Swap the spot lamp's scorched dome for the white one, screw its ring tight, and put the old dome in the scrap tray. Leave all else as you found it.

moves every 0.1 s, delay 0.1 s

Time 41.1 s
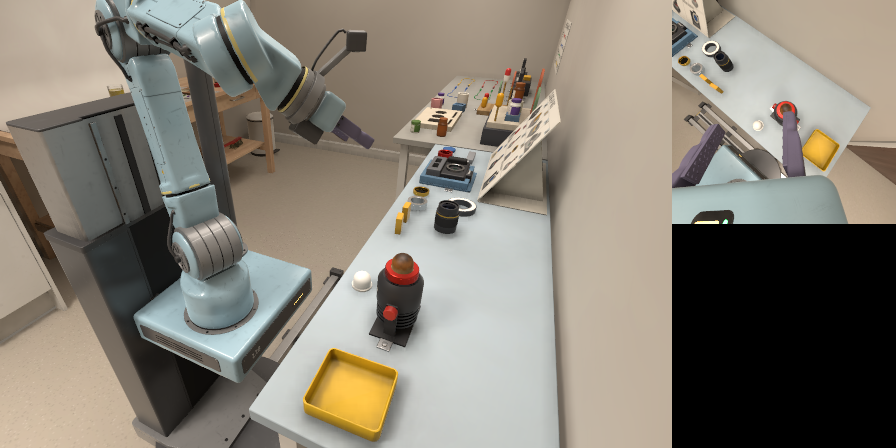C532 R511546374578560518535482408072e415514424

hold
R500503500
R500509500e500509500
R500517500e500518500
R500523500e500522500
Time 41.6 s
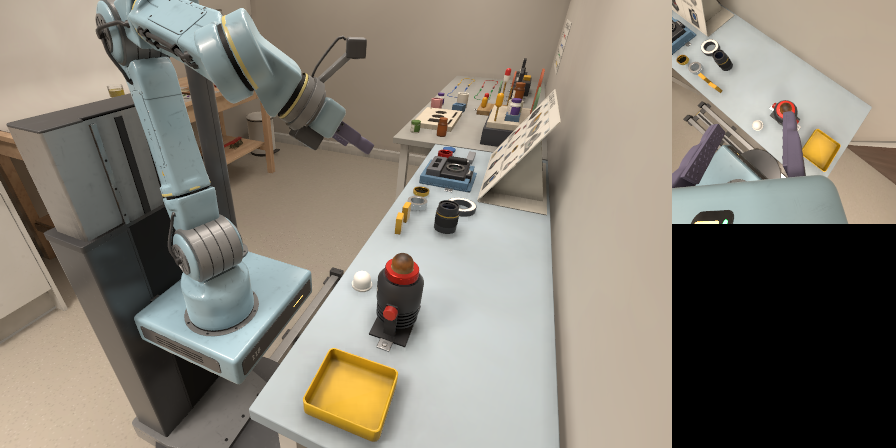C532 R511549374578560518535482408072e415515424

R500525500e500521500
R500524500e500521500
R500521500e500521500
R500520500e500521500
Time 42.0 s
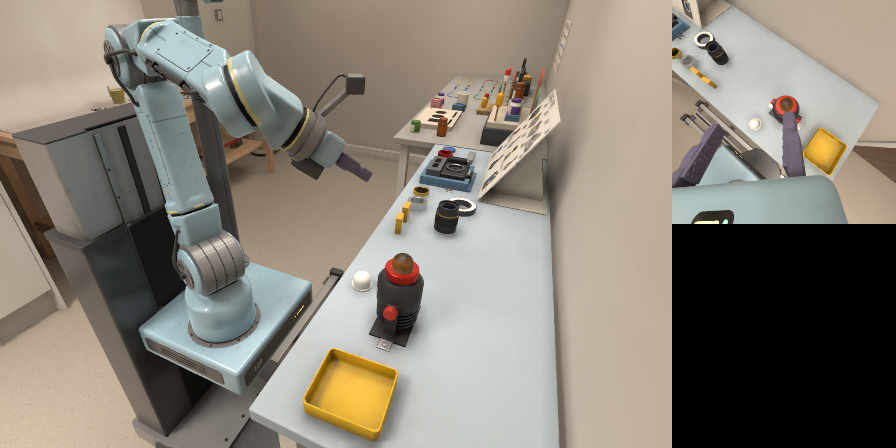C532 R511560374578560518535482408072e415525424

R500518500e500521500
R500512500e500519500
hold
hold
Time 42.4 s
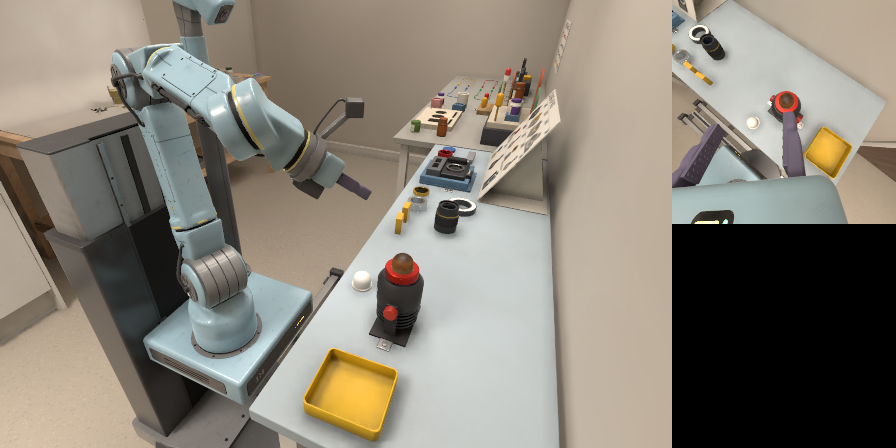C532 R511567374578560518535482408072e415534424

hold
hold
hold
R506509498503504508500
R512517496506510518500
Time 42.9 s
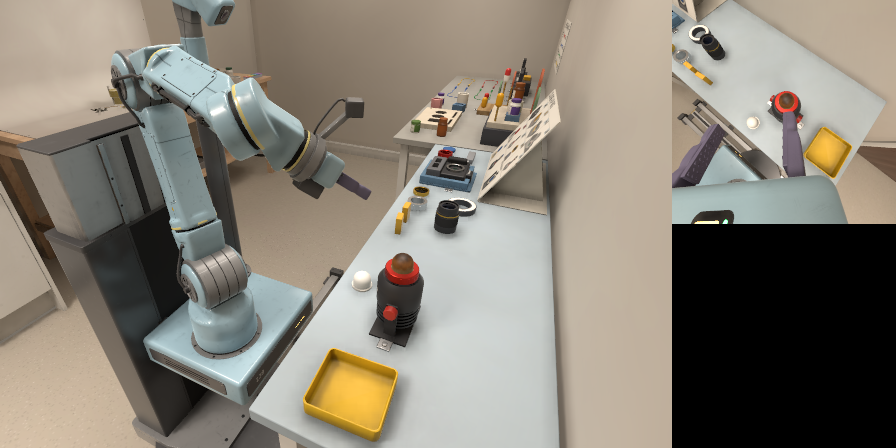C532 R511566374578560518535482408072e415534424

R517524493508515525500
R517527492509518529500
R518528492507521530500
R516525493504523529500
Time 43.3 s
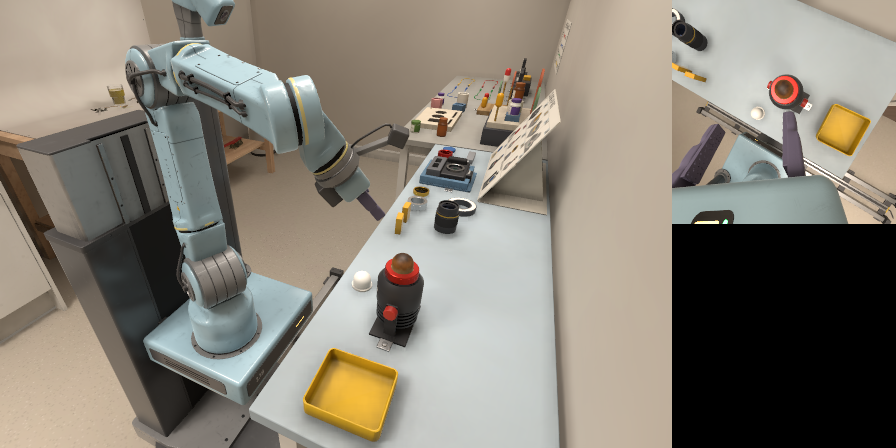C532 R517576371556582513518503402072e427532417

R514523495503523529500
R513521494501523527500
R512517495498521523500
R509512497497516518500
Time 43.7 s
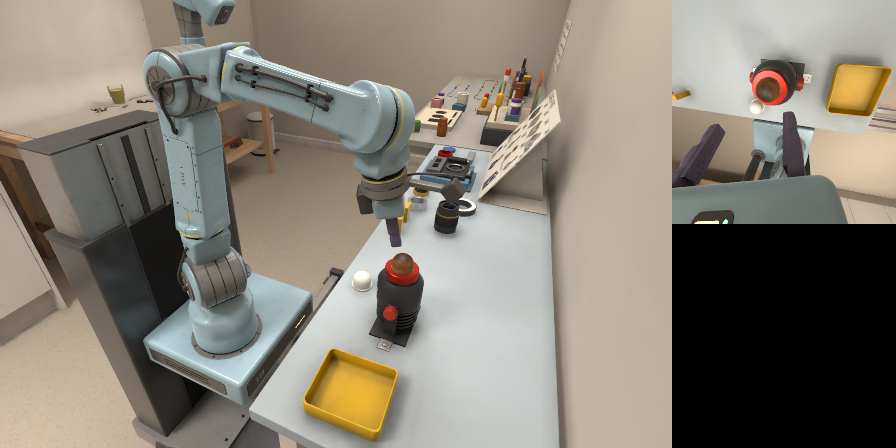C532 R524586368519598505481508402072e441531402

R506508498498511512500
R502503499499506505500
hold
hold
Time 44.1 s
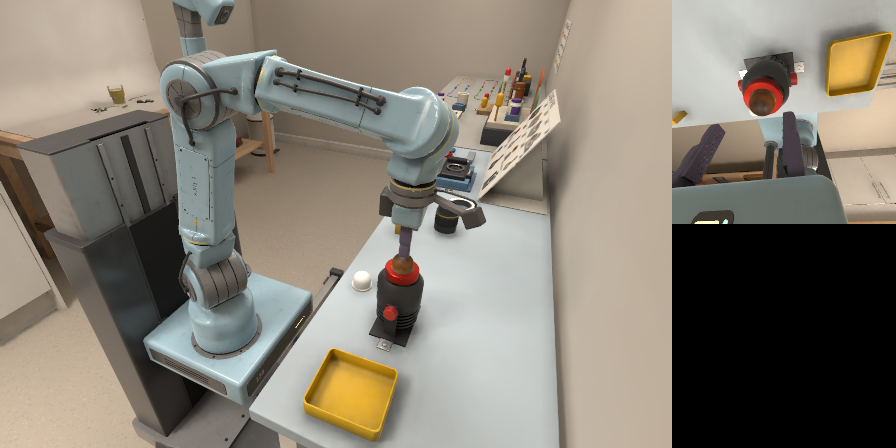C532 R526590367500600500463500407072e450533394

hold
hold
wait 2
R498513500
R496526500
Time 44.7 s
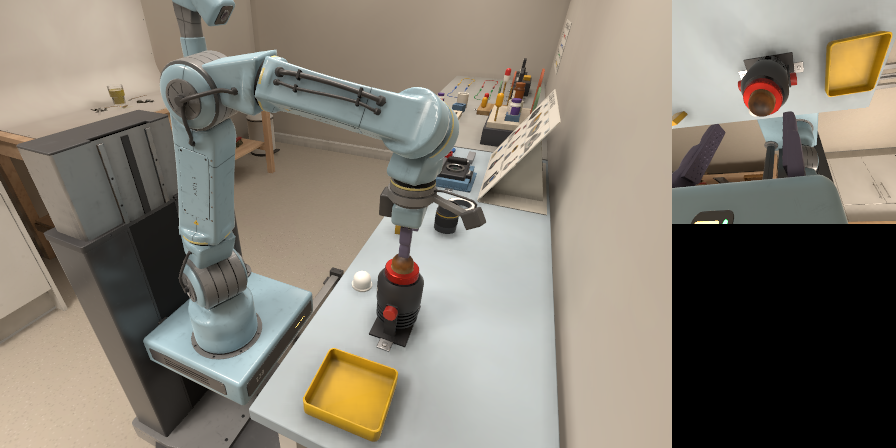C532 R526590367501600500463500407072e449533394

R496531500500500501500
R497530501
R499525502
R500516503
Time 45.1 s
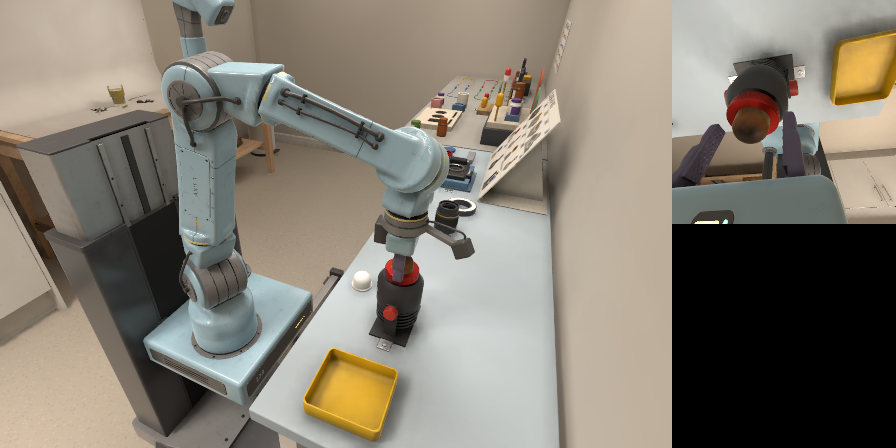C532 R525604367499600500463500407072e450533393

hold
R500502501
R500500500
hold
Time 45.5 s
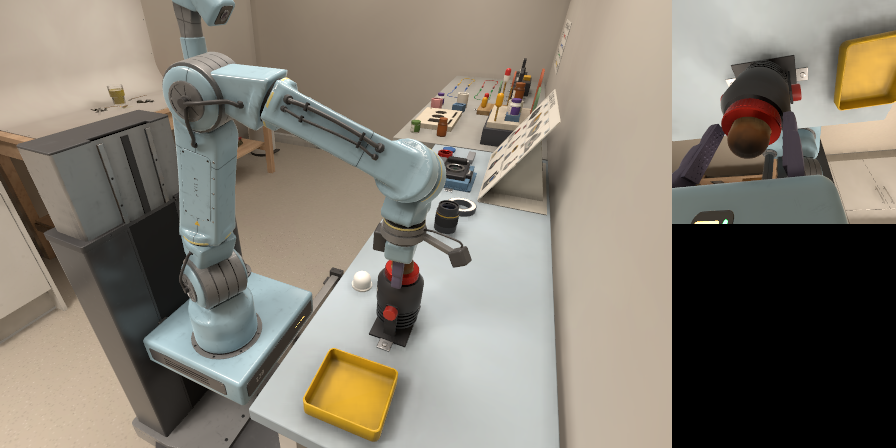C532 R525606368500600500463500407072e451533393

R500500500500500500460
R501500501500500500460
R502500502500498500460
R504500501500487500460
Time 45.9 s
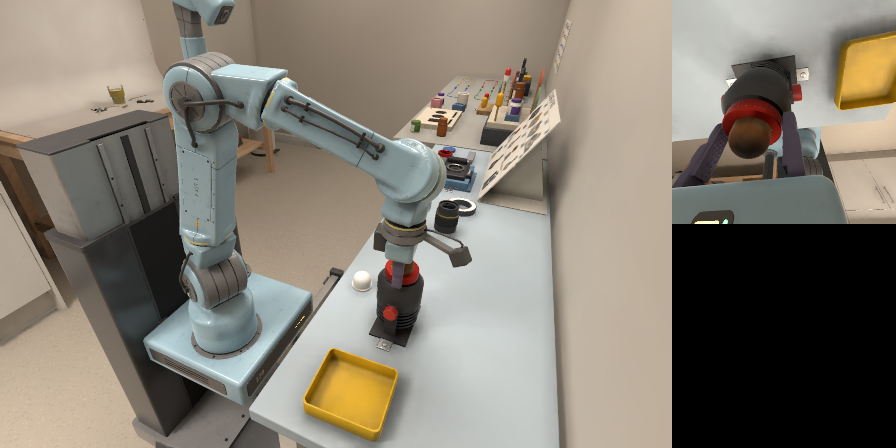C532 R525606368500600500464500407060e451533393

R506500498500475500460
R509500499500461500490
R512500500500451500490
R512500503500446500490
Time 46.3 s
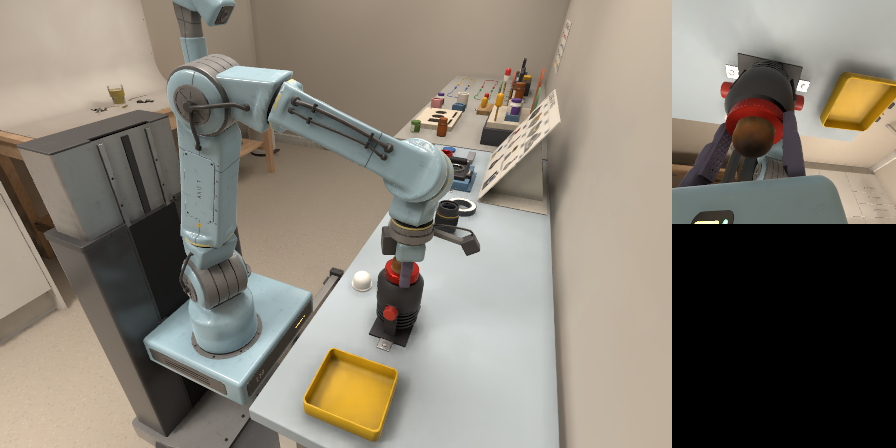C532 R529606368500600500508500400057e453534391

R512500505500446500500
R510499507500446500500e506503490
R508499509500447500500e504502490
R506499511500447500500e503502493
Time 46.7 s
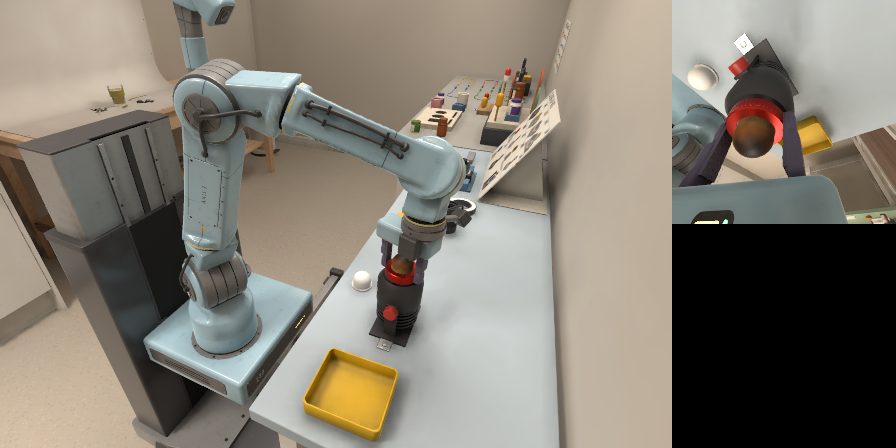C532 R534606371500600500578500437057e456535387

R504499512500445500500
R501499513500446500500
R498499513500446500500
R495499512500447500500
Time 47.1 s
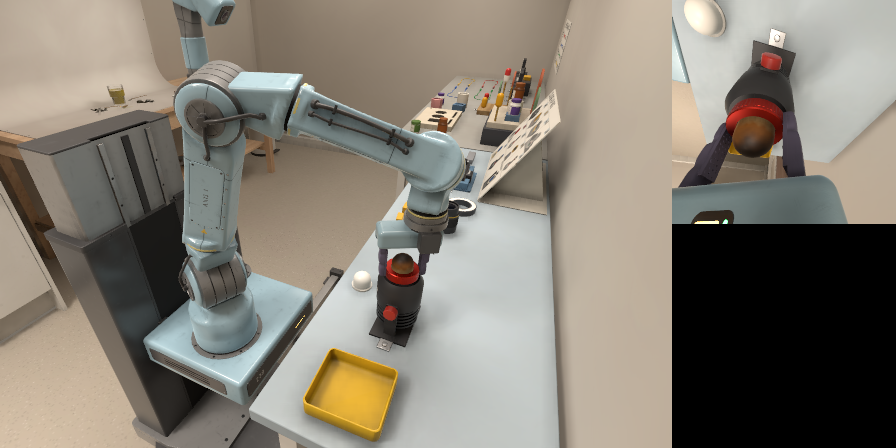C532 R535606377500600500599500514057e457536385

R493498511500447500500e493498499
R491498509500448500500
R489498508500448500500
R488498505500450500500
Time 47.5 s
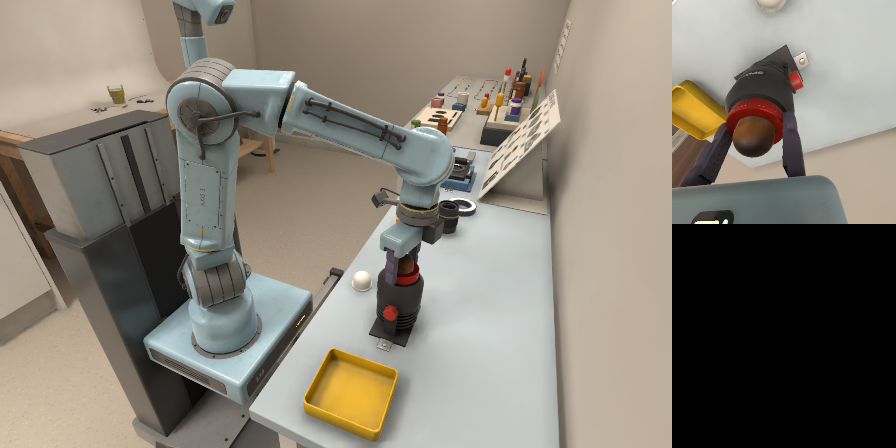C532 R532606381500600500559500581057e454535385

R488498503500451500500
R487497501500452500500e488498504
R487497498500453500500
R488497496500454500500
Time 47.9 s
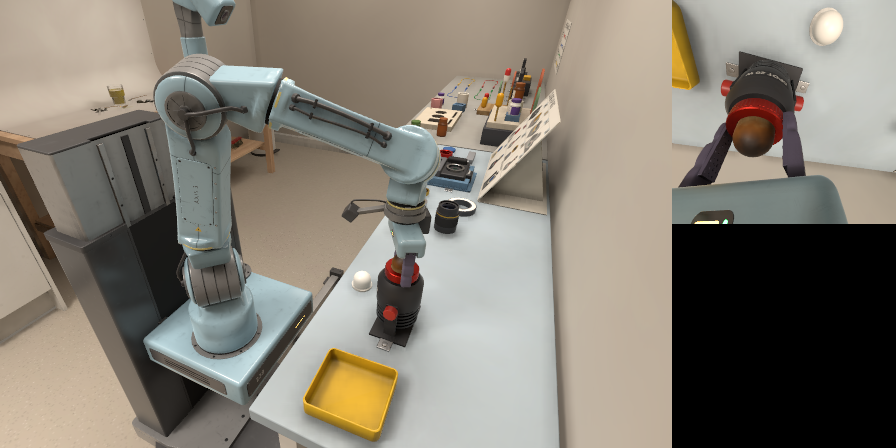C532 R527606383500600500489500599057e449534387

R489497494500454500500
R490497493500455500500
R491497491500455500500e492499499
R492497490500455500500e492500494
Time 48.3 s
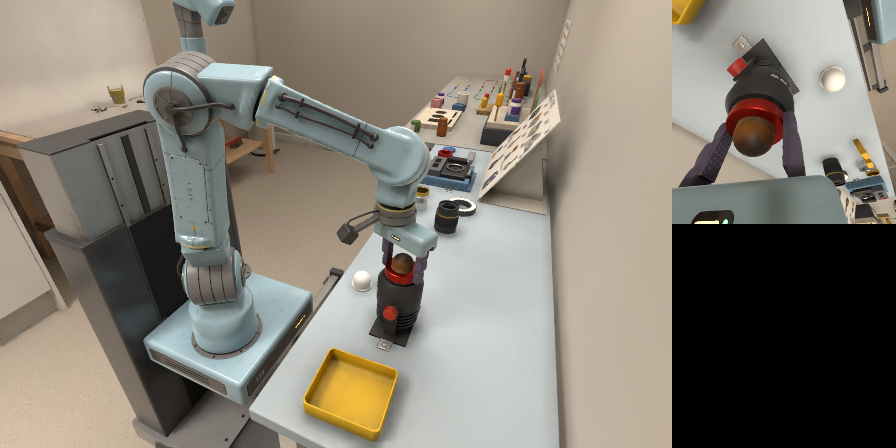C532 R523606381500600500428500569057e445533389

R494497488499452500500e493501486
R496496487499449500500
R499496486500447500500
R501496486500448500500
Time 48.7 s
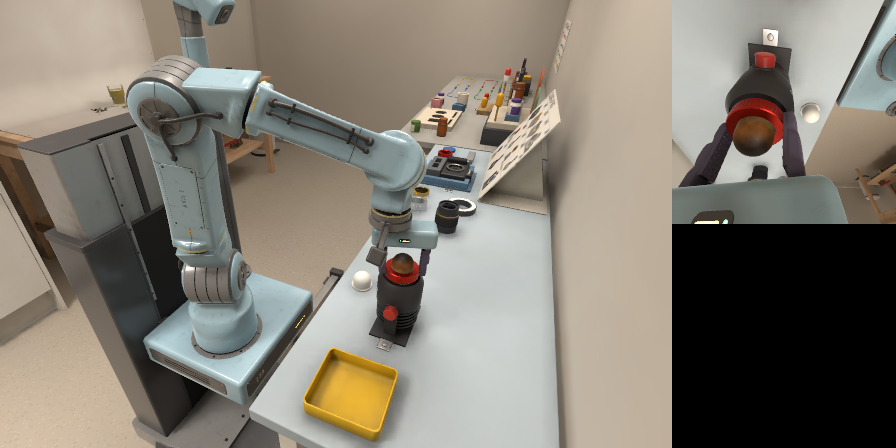C532 R521606376499600500400499501057e442534382

R502497490500463500500
R501497495500485499500
hold
hold
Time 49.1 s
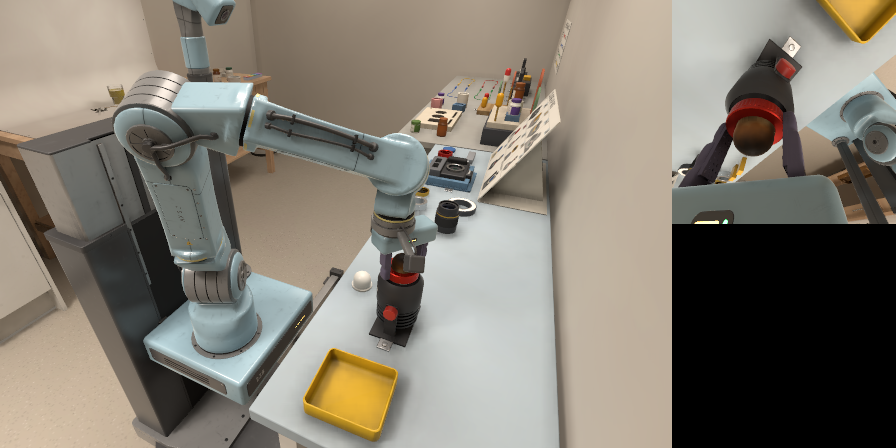C532 R521606373500600500409499459057e442537371

R497498498500500500514
R494500499500504500500
R494500505500522499500
R497501512500540499500
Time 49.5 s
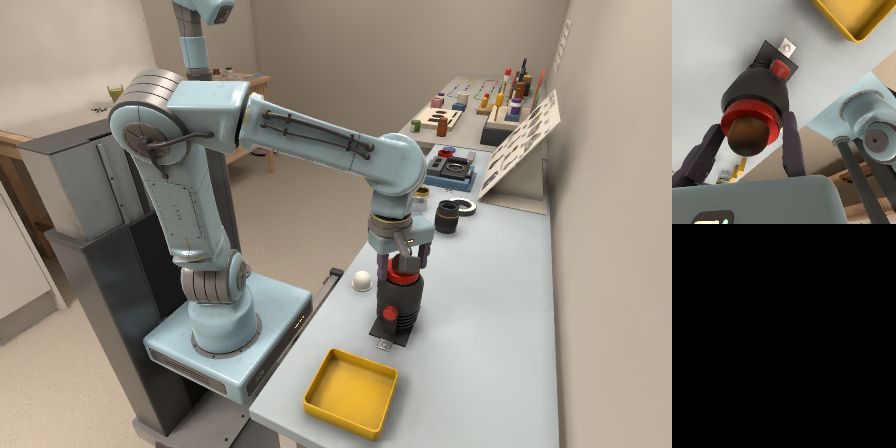C532 R520606372500600500407500464072e441537371

R499500515500549500500
R501500515500551500500
R504500514500548500500
R506500513500546500500
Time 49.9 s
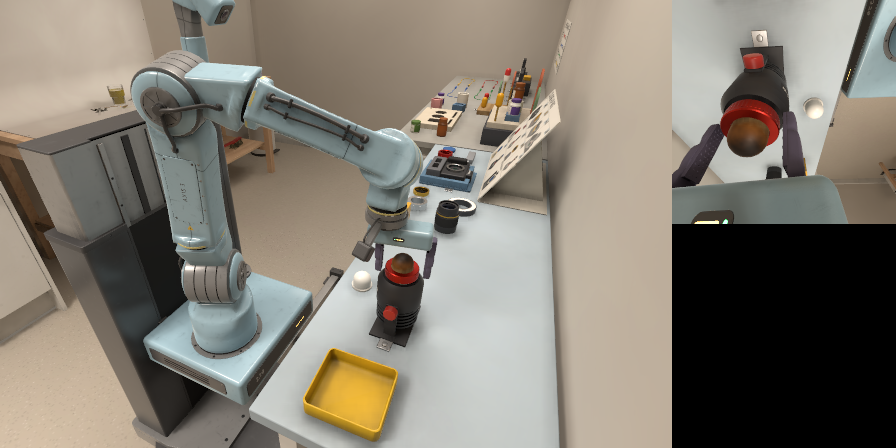C532 R520606379500600500406500535072e442532387

R509500511500545500500
R510500510500544500500
R511500507500543500500
R512500505500544500500
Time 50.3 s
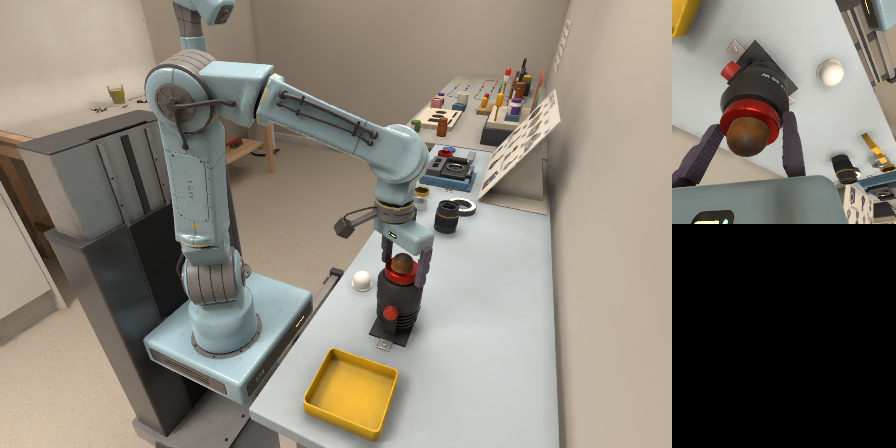C532 R524606383500600500449500586072e445532391

R513500503500544500500
R513500501500544500500e511504490
R513500500500546500500e512504490
R514500496500548500500e513504492
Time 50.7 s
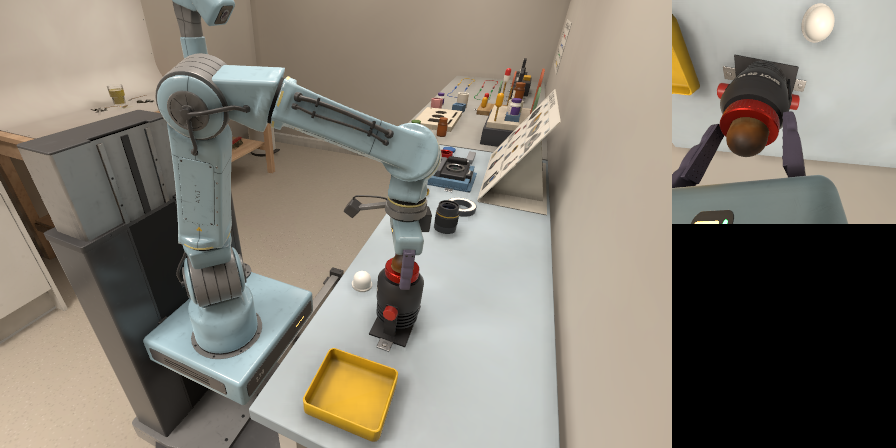C532 R529606384500600500514500599072e450534387

R514500494500549500500e513504494
R513501491500550500500e512504495
R510500489500550500500e510503496
R508500488500550500500
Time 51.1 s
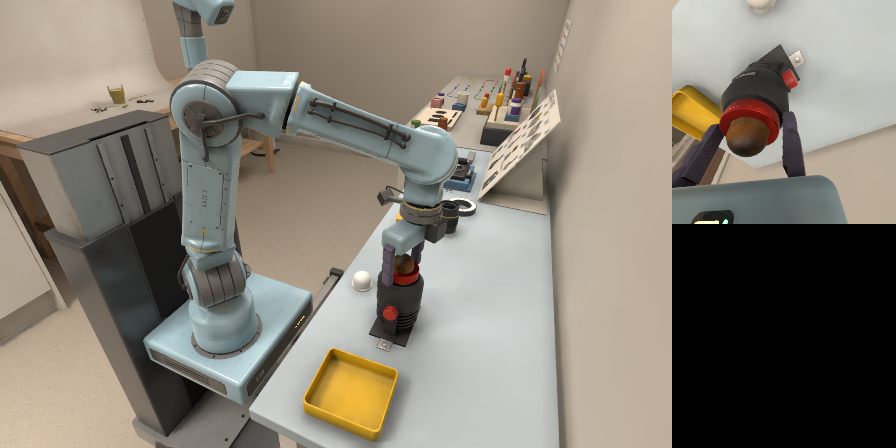C532 R535606381500600500577500563072e455535384

R506500486500551500500
R502500485500550500500
R500500484500550500500
R497500486500550500500
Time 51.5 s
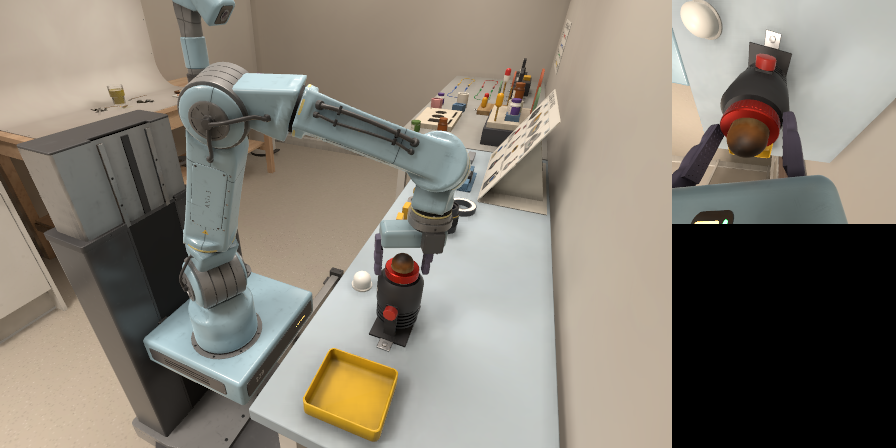C532 R537606375500600500600500492072e458536384

R495500487500550500500
R491499487499550500500
R489500489500550500500e492498504
R487500491500550500500
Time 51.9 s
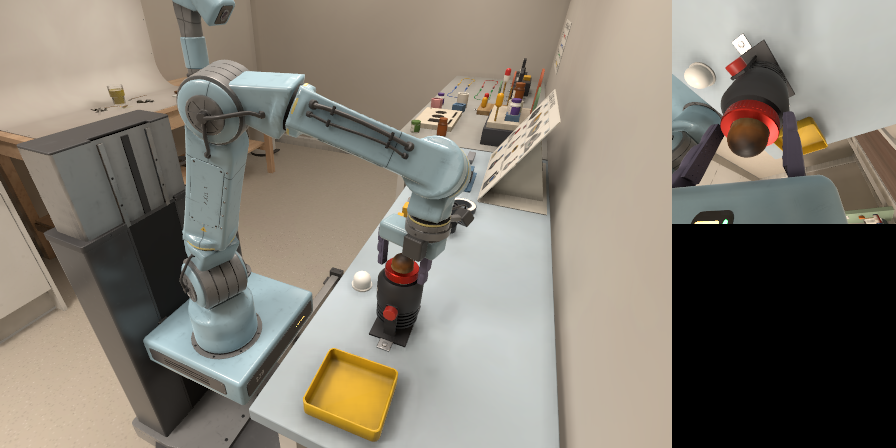C532 R534606369500600500566500425072e457535386

R487500493500546500500
R492500498500529500500
hold
R500500500500501500500
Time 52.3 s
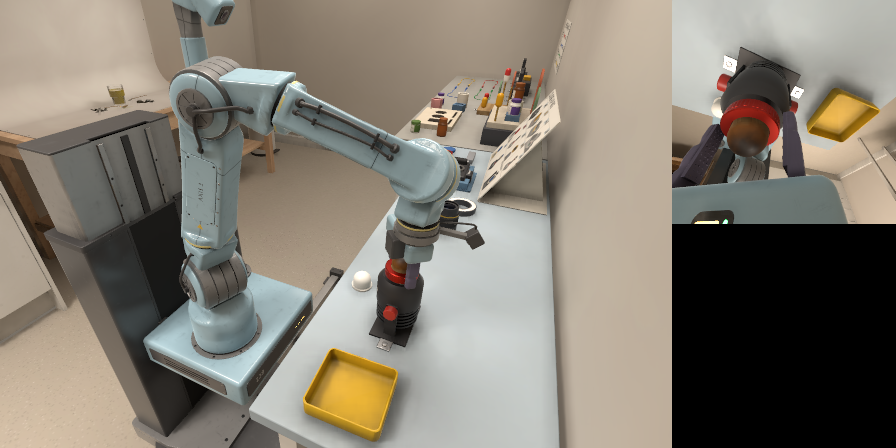C532 R530606367500600500519500402072e454534389

hold
R500500500500500500460
R500500503500500500460
R500500505500496500460
R505500506500477500460
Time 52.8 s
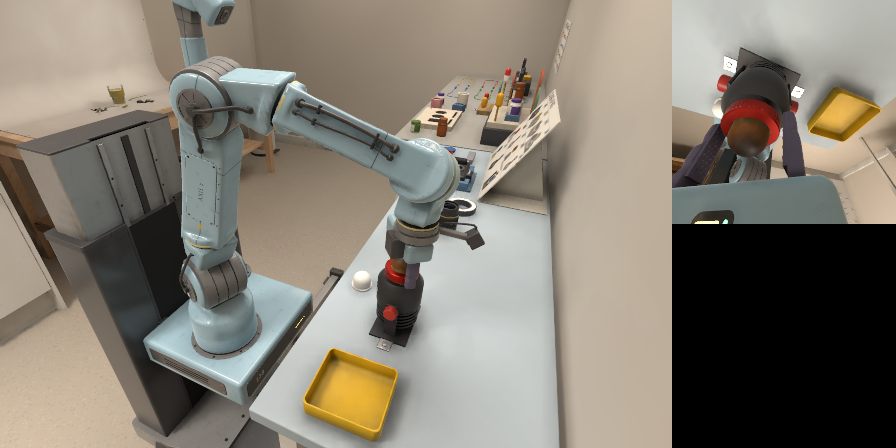C532 R530606367500600500518500402064e454534389

R509500505500457500460
R510500508500448500490
R509500510500447500490
R507500512500446500490e503502492
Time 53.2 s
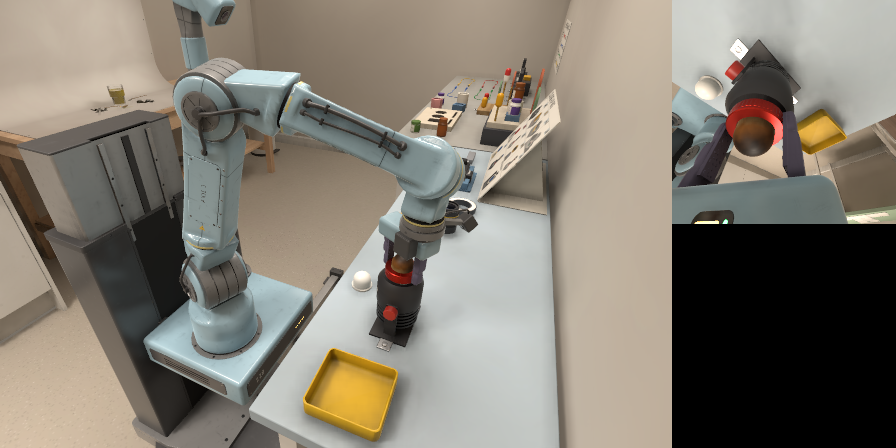C532 R533606370500600500566500424058e456535388

R505499513500446500500
R502499513500446500500
R499499514500446500500
R497499513500447500500
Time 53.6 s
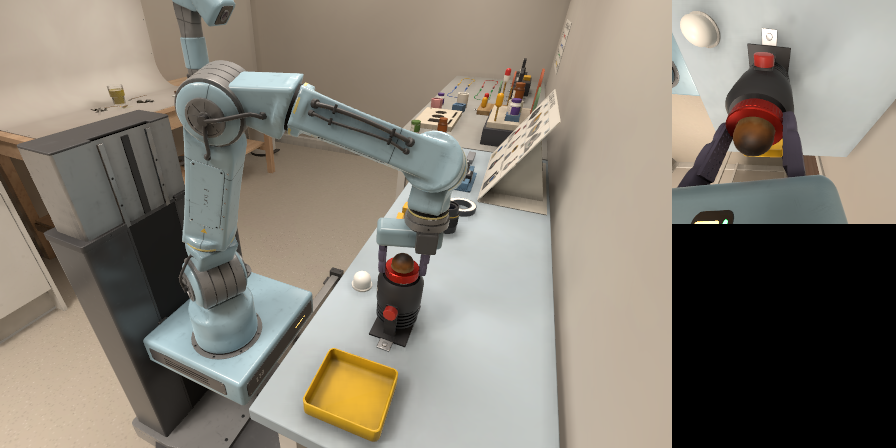C532 R535606375500600500600500497058e457536385

R494499512500446500500
R492498511500447500500e492498499
R491498509500449500500
R490498506500450500500
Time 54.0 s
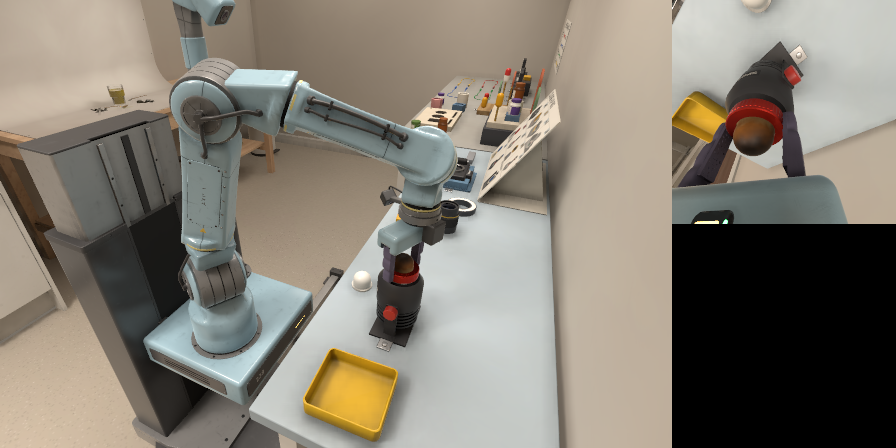C532 R533606381500600500571500570058e454535386

R489498504500451500500
R488498502500452500500
R488497500500453500500
R489497498500453500500
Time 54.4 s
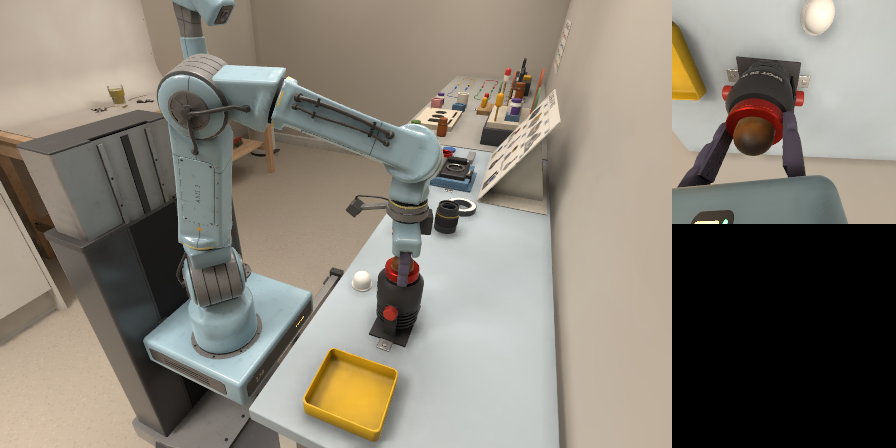C532 R528606383500600500505500600058e450533388

R490497496500454500500e491498503
R491497494500455500500e491499502
R492497493499455500500e492499502
R493497492499455500500
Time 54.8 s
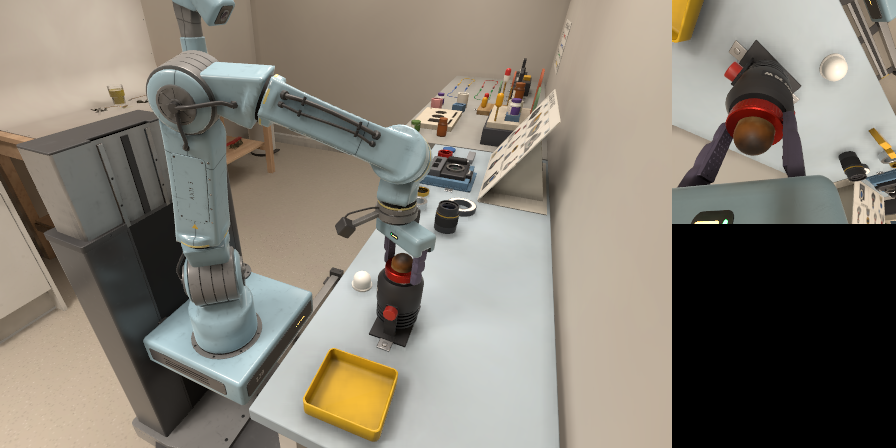C532 R524606381500600500440500580058e446533390

R495497490500454500500
R496496489500452500500
R498496488500450500500
R501496487500448499500e496506470
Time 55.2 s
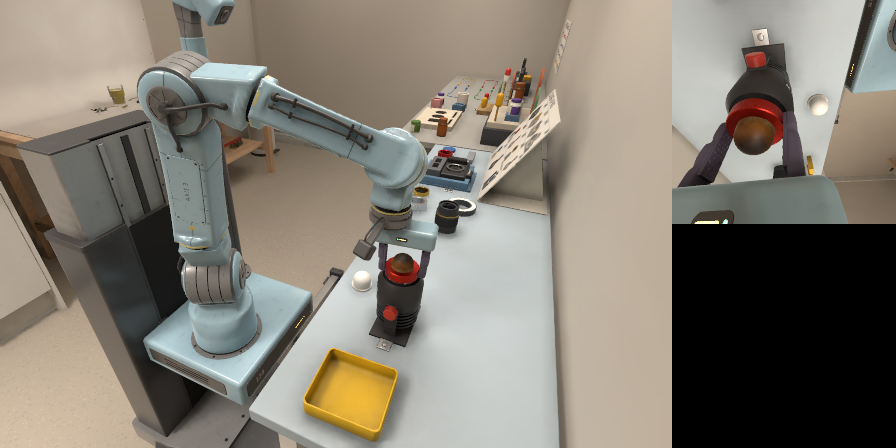C532 R521606377499600500403499523058e443533388

R502497490500457499500
R502497495500478499500
hold
hold
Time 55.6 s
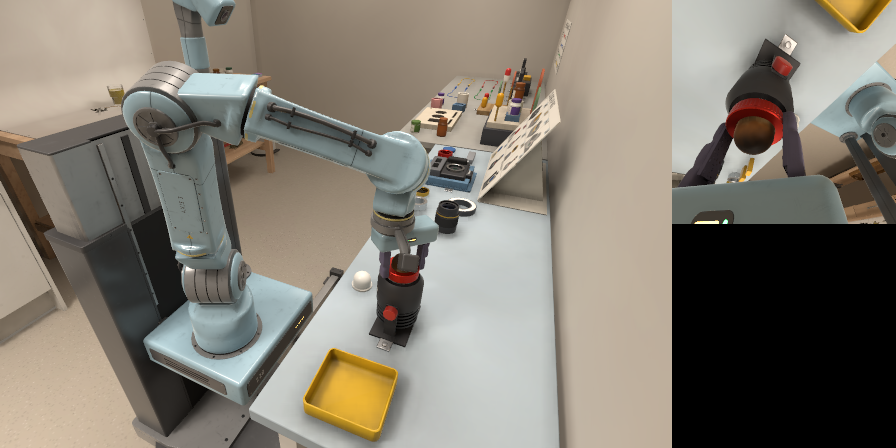C532 R521605373499600500406499466058e442535377

R497498499500500499514
R495500499500504499500
R493500505500523499500
R496501512500543500500
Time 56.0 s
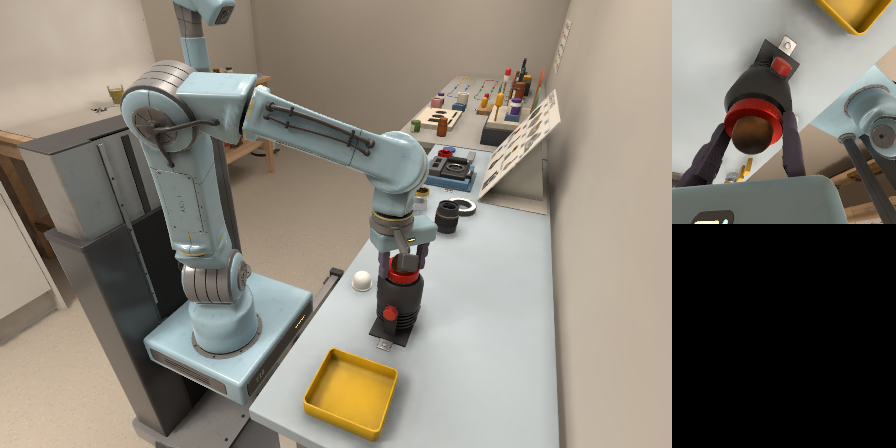C532 R520605373500600500406499467065e442535379

R500500516500550500500
R503500515500550499500
R505500513500547500500
R507500512500546500500
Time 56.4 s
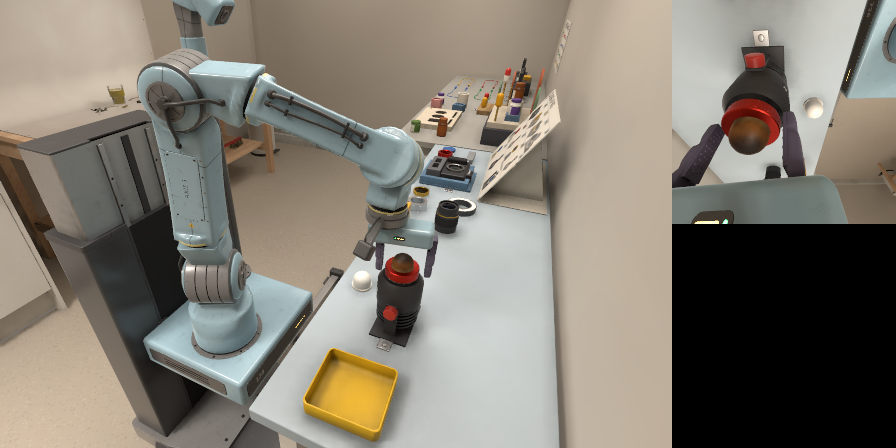C532 R520605379500600500406500535072e443532393

R509500510500545500500
R510500509500543500500
R511501506500542500500
R512500504500544500500
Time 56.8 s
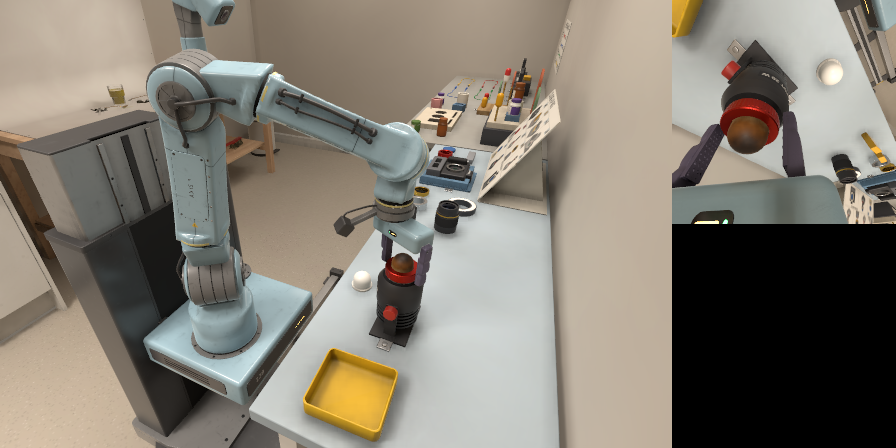C532 R524605383500600500449500586072e446532392

R514500503500545500500
R514500500500545500500e512504488
R514500498500547500500e512504489
R514500494500549500500e513504492
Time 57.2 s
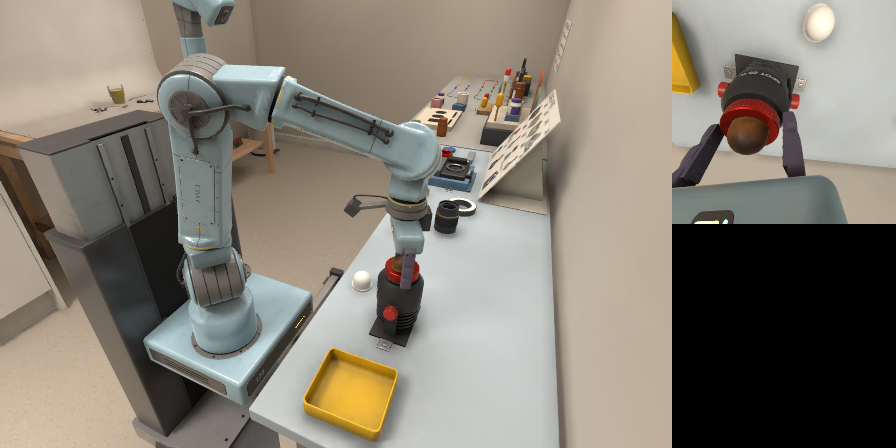C532 R529605384500600500513500599072e451534387

R513500493500550500500e512504494
R511500490500552500500
R509501488500553500500
R508501486500553500500
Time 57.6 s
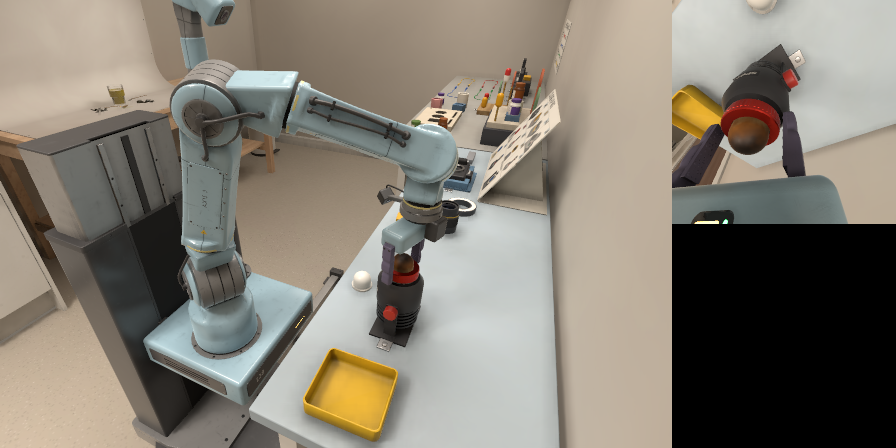C532 R535605381500600500578500563072e456536385

R504500484500553500500
R501499483500554499500
R497499485500553499500
R494500485500553500500e497499501
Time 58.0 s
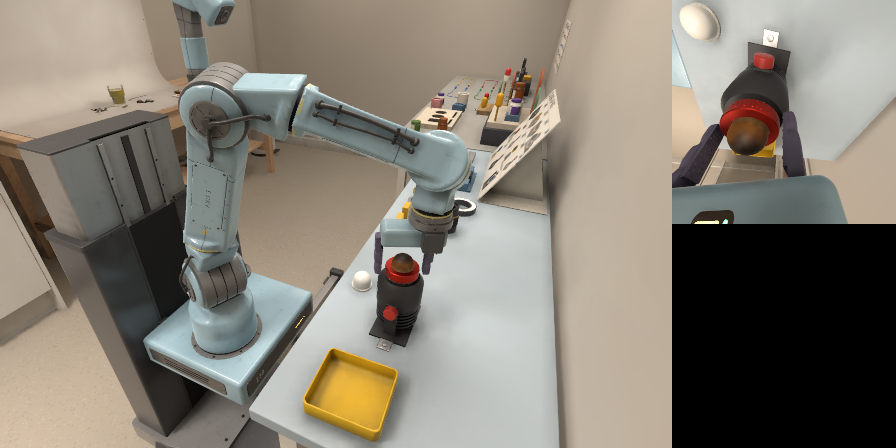C532 R537605374500600500599500487072e458536385

R491500486500553500500
R489500488500554500500
R487500492500554500500
R487500494500547500500
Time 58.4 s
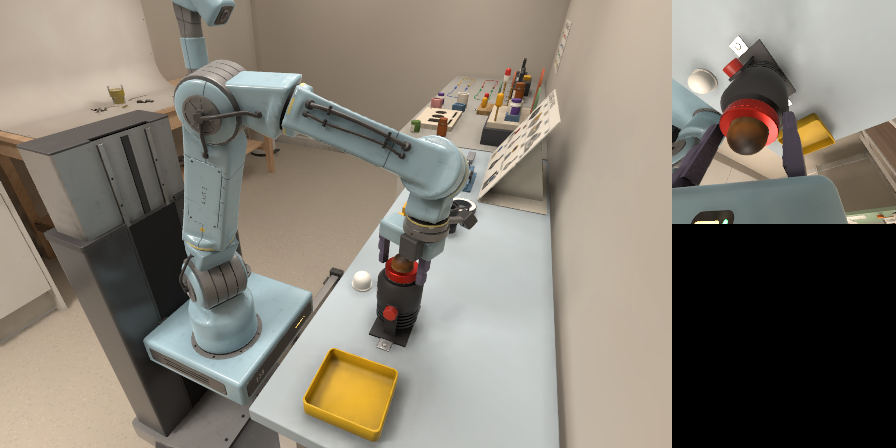C532 R533605369500600500559500419072e456535387

R492500497500526500500
R498500499500508500500
hold
hold
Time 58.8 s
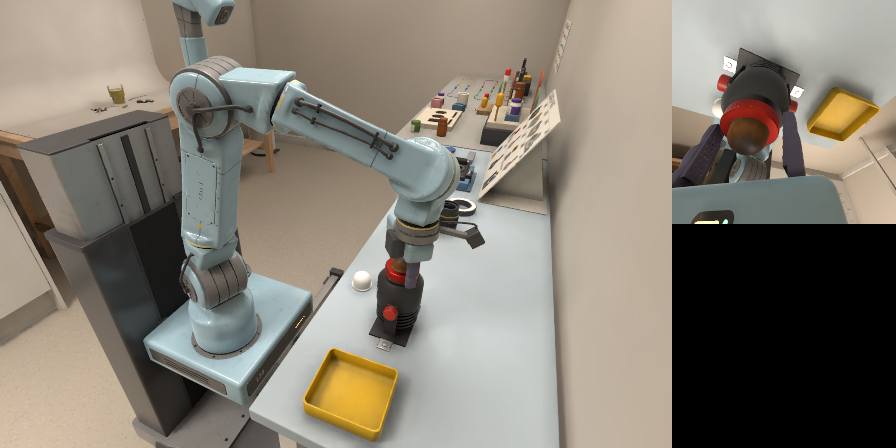C532 R530606367500600500518500402072e454534390

R500500503500499500460
R500499506500496500460
R505499507500477500460
R510500506500457500460
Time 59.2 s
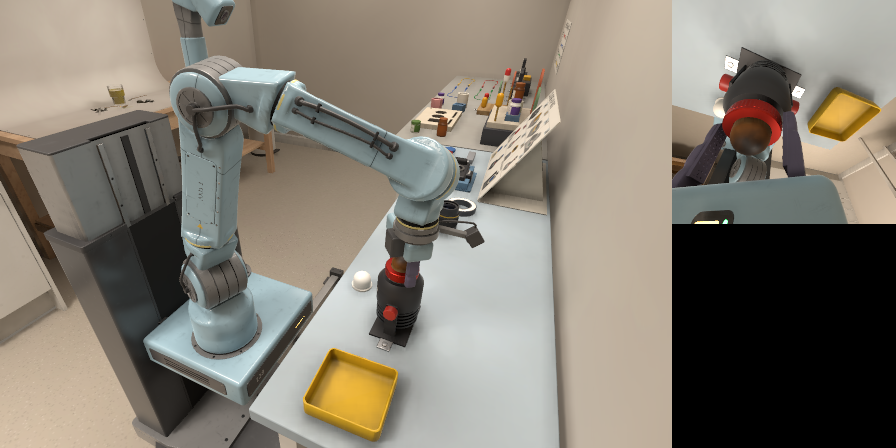C532 R530605368500600500520500402062e454534390

R511500507500448500490
R510500510500446500490e505503490
R508500511500446500490
R505500513500446500500
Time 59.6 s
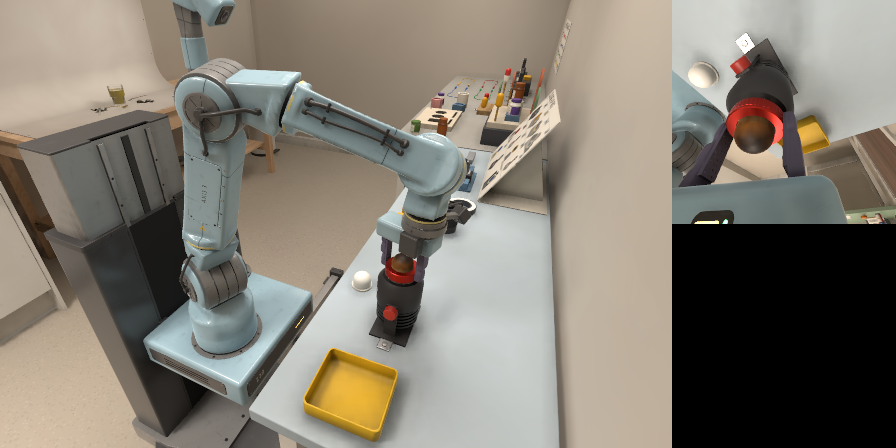C532 R534605371500600500580500439057e456535387

R503500513500446500500
R500500513500447500500
R497499513500447500500
R495499512500446500500e494498498
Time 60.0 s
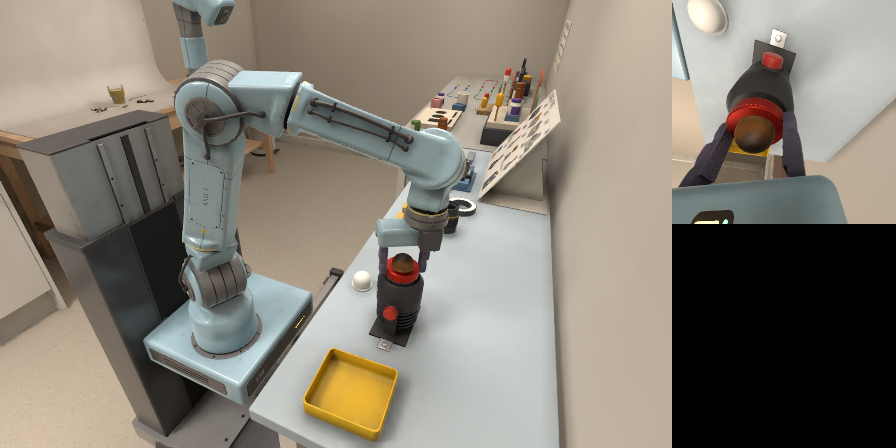C532 R535605377500600500599500516057e456535386

R492499511500447500500
R491499509500449500500
R489499507500449500500
R489498505500450500500
